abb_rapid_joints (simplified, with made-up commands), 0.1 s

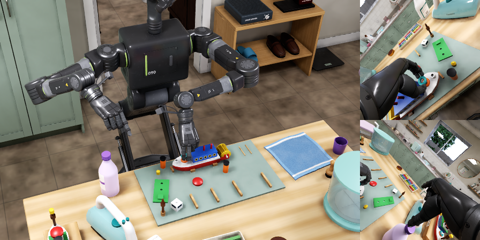R joints 79 72 -45 109 86 -65 11, 500 -307 302, 30 15 -94, 85 41 34, 71, tips 15 -12 123, 15 105 124, 6 44 75, -10 40 66, -22 39 59. L joints 94 15 -96 102 53 -77 83, 484 -46 83, -1 0 -100, -98 17 0, 24, tips 15 -28 124, 23 -67 125, 6 -67 124, -10 -43 56, -22 -42 51. Torso joints 279. Base. Camera 1788 -594 1429, -71 29 -64, 37 93 1
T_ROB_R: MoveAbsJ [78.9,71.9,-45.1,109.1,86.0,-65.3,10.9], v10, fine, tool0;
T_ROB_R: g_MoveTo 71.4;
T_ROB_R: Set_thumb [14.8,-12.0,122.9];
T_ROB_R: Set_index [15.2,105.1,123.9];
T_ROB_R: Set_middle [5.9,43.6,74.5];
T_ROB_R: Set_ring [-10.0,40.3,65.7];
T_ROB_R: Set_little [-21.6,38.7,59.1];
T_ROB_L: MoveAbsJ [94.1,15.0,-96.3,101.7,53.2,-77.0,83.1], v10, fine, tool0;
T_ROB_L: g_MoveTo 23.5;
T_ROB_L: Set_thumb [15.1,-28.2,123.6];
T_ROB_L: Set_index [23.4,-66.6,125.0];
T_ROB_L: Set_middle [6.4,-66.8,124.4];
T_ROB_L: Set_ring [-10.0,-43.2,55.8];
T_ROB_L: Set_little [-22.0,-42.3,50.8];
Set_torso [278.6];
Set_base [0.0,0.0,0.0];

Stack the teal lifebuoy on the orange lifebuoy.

T_ROB_R: MoveAbsJ [78.5,68.2,-46.3,106.7,87.1,-66.2,6.9], v150, fine, tool0;
T_ROB_R: g_MoveTo 51.2;
T_ROB_R: Set_thumb [14.8,3.8,123.1];
T_ROB_R: Set_index [15.2,93.1,125.1];
T_ROB_R: Set_middle [6.1,43.7,74.9];
T_ROB_R: Set_ring [-10.0,40.2,65.6];
T_ROB_R: Set_little [-21.5,39.0,59.6];
T_ROB_L: MoveAbsJ [92.6,16.7,-96.1,103.1,51.2,-74.9,84.4], v80, fine, tool0;
T_ROB_L: g_MoveTo 8.6;
T_ROB_L: Set_thumb [15.4,-36.2,121.6];
T_ROB_L: Set_index [22.8,-62.6,124.1];
T_ROB_L: Set_middle [6.4,-62.5,122.9];
T_ROB_L: Set_ring [-10.1,-43.4,55.7];
T_ROB_L: Set_little [-21.7,-42.2,50.7];
Set_base [0.0,-0.1,0.0];
